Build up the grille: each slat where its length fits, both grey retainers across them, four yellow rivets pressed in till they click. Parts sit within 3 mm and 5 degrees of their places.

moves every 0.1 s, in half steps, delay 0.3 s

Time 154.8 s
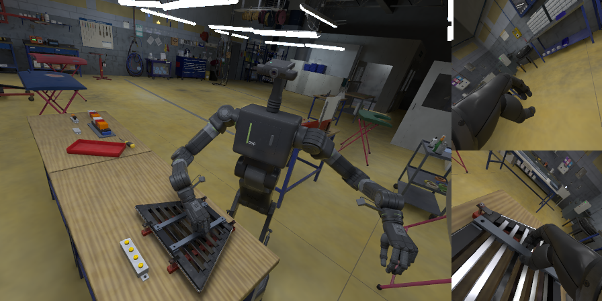C525 R504666406510599493574488434017t514534625i522567627m503565626r490540566l478539559e466635497 L658634360492593463519537591023t516472625i524435626m506435625r490460566l478461560e689617472

Rt499506499i500497500m500496499
Rt500502500i500499500m500499500
Rt500499500i500501500m500501500
Ri500502500m500501500
Rt500499500i500502500m500502500
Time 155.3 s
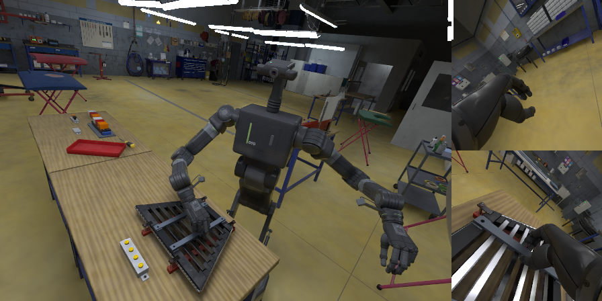C525 R504666406510599493574488434017t514534625i522567627m503565626r490540566l478539559e466635498 L658633360492593463519537591023t516472625i524435626m506435625r490460566l478461560e689617472

Rt500498500i500503500m500503500
Rt500493499i500505499m500505499
Ri501502499m502504499
Rt501495499i501499499m503501499
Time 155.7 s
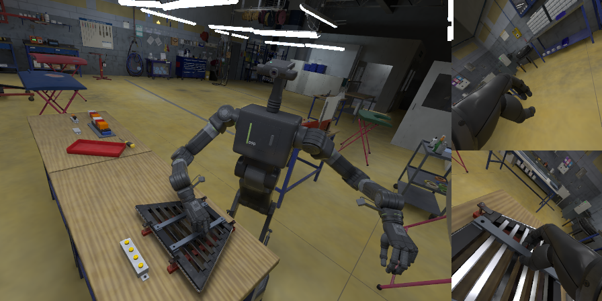C525 R504666406510599493574488434020t514532625i522568627m502567626r490540566l478539559e466635498 L658634360492593463519537591023t516472625i524435626m506435625r490460566l478461560e689617472

Ri501497499m503498500
R498496500m502497500
R498484500
R498470500i500499500
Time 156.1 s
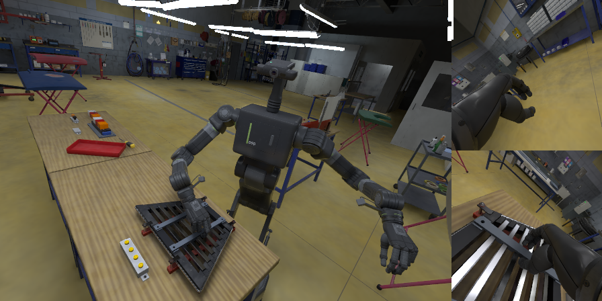C525 R504666406510599493574488434030t515525624i523570626m505571625r490540566l478539559e466635498 L658634360492593463519537591023t516472625i524435626m506435625r490460566l478461560e689617472

R498452500
R498440500
R498446500
R498460500
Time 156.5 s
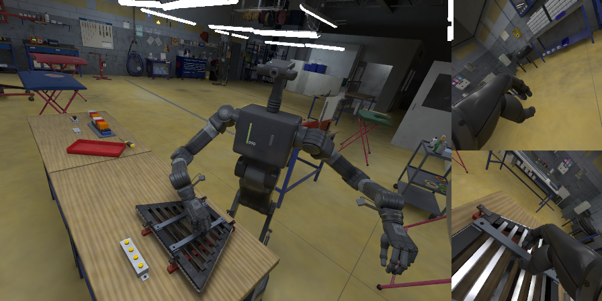C525 R504664406510599493574488434028t515525624i523569625m506568625r490540566l478539559e465635497 L658634360492593463519537591023t516472625i524435626m506435625r490460566l478461560e689617472

R498480500502500498500
hold
hold
hold
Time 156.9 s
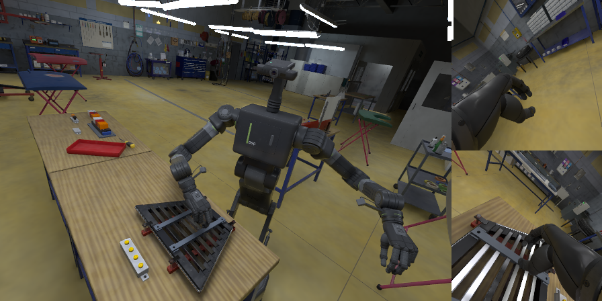C525 R504654406510599493574488434028t515525624i523568625m506568625r490540566l478539559e463632495 L658634360492593463519537591023t516472625i524435626m506435625r490460566l478461560e689617472

Rt500496501i500506501m500496498
Rt500485502i498518502m499484486
Rt500472501i497527501m499475467
Rt500469498i495530497m500482461
Rt500477496i494520496m501493466
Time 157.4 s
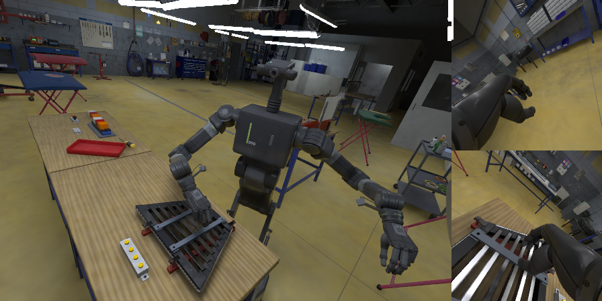C525 R504653406511599494574488434029t515524624i523569626m506567625r490540566l478539559e463631495 L658634360492593463519537591023t516472625i524435626m506435625r490460566l478461560e689617472

Rt500488497i495510497m501499483
Rm501499494
Rm500500497
R496498500500502500500t500508502i499492502
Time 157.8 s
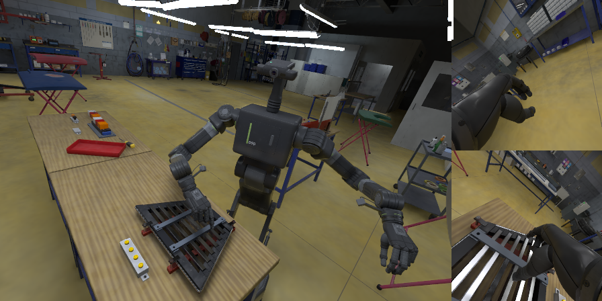C525 R504653406511599494574487434068t515491624i517604624m506544579r490540566l478539559e463631495 L658634360492593463519537591023t516472625i524435626m506435625r490460566l478461560e689617472

R488498499498506498500t500514502i499489502
R480498498496514496500t500515500i500488501
R469500495493522495500t500511496i500488495
R463500494491526493500t500509491i500490491
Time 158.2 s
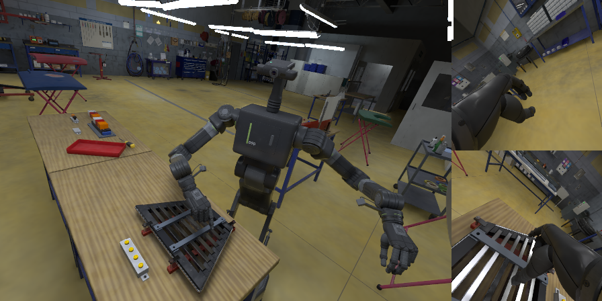C525 R504653406511599494573487433066t515492624i515601625m506544575r490540566l478539559e463631495 L658634360492593463519537591023t516472625i524435626m506435625r490460566l478461560e689617472

R453502493489532493500t501512484i501489484
R447502491489538493500t501509486i501490486
R443502490487540493500t501511491i501490492
R441502488487540493500t501511496i501490497
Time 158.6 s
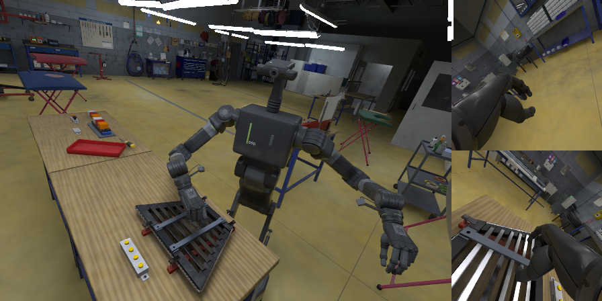C525 R498653405514598487562481424041t515508619i515584619m506544575r490540566l478539559e462633499 L658633360492593463519537591023t516472625i524435626m506435625r490460566l478461560e689617472

R439502488487542495500i501495500
R436502486490542497500t500502500i501495500
R432504485492542499500t500499500
R428504481494542499500i500498500
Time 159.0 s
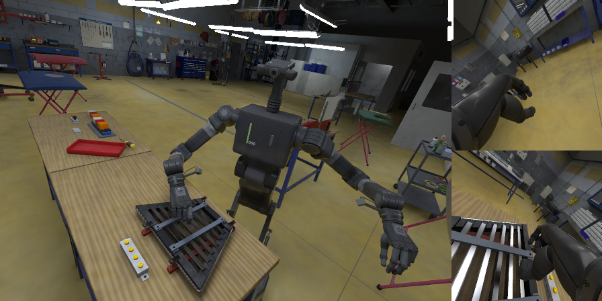C525 R487653402513596475539472412020t517523607i517571608m506544575r490540566l478539559e462635507 L658634360492593463519537591023t516472625i524435626m506435625r490460566l478461560e689617472

R426506481498542500500t500502500
R424506479504542502500t500501499i500498499m500500499r500500499
R419508478510542501500t500501500i500500499
R417510474514540501500t500501500i500501500
